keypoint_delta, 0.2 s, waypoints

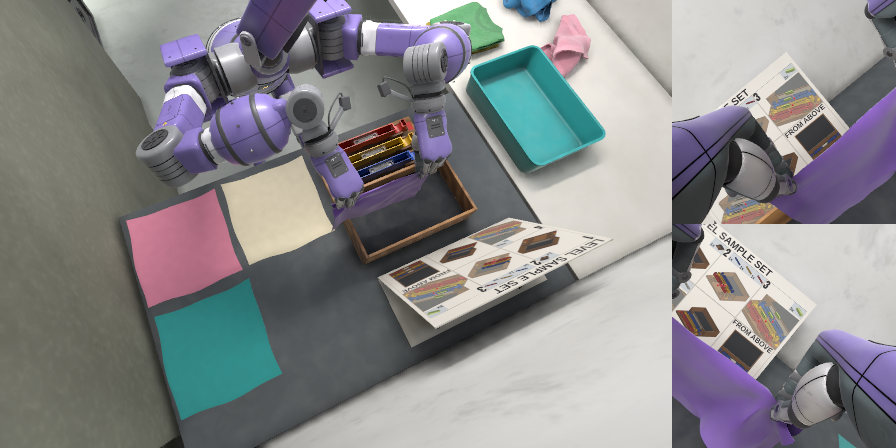R 53 704 291, 9 98 -15, 53 -17 -83, 0, tips 16 40 125, 16 54 126, 6 45 63, -10 43 56. L 215 704 365, 5 98 -16, -28 17 94, 0, tips 15 -43 124, 16 -56 126, 7 -45 63, -10 -43 56. Base. Camera 933, 4 95 32, 100 -4 0

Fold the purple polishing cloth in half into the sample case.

R523500528499500501499500501t502524490i505474489m500500501r500499500 L523501528499499500499500500t503478490i505523489m500500500r500501501 B500500500
